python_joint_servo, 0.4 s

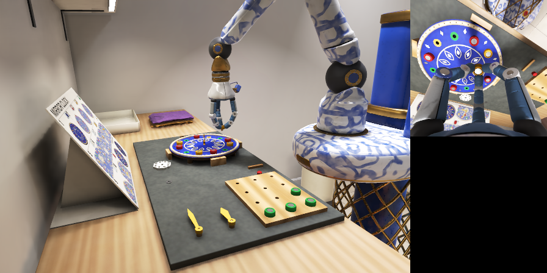R joints 22 18 -9 119 5 43 -121, 394 -188 937, 0 1 -100, 6 100 1, 15, tips 0 -17 146, 13 8 146, -12 7 146. Torso joints 532. Base. Camera 741 656 1176, -30 -91 -29, -94 33 -4
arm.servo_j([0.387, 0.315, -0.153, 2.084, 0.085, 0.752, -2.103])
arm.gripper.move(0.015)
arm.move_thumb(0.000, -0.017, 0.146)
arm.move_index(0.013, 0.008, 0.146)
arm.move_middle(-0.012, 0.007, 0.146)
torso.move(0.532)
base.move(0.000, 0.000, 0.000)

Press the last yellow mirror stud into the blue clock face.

arm.servo_j([0.555, 0.481, -0.164, 1.864, 0.111, 0.804, -2.286])
arm.gripper.move(0.000)
arm.move_thumb(0.000, 0.002, 0.137)
arm.move_index(-0.009, -0.005, 0.131)
arm.move_middle(0.008, -0.005, 0.132)
